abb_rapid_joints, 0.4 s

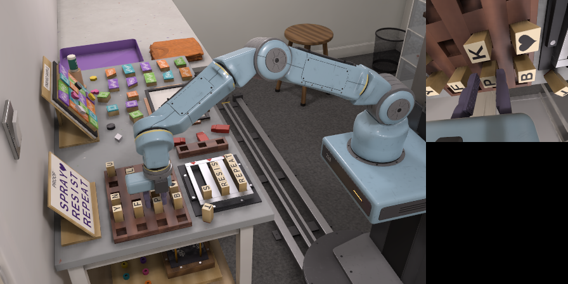R joints 1 59 22 59 -43 77 -93, 722 101 31, 0 0 -100, -100 -3 0, 28. Torso joints 505. Base. Camera 779 939 794, -18 -79 -58, -97 25 -3
MoveAbsJ [0.9,59.2,22.2,59.4,-42.8,76.7,-93.1], vmax, fine, tool0;
g_MoveTo 28.5;
Set_torso [504.8];
Set_base [0.0,0.0,0.0];

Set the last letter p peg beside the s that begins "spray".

MoveAbsJ [0.8,59.2,22.1,59.3,-42.7,76.7,-92.7], vmax, fine, tool0;
g_MoveTo 0.5;
Set_base [0.1,-0.1,0.0];
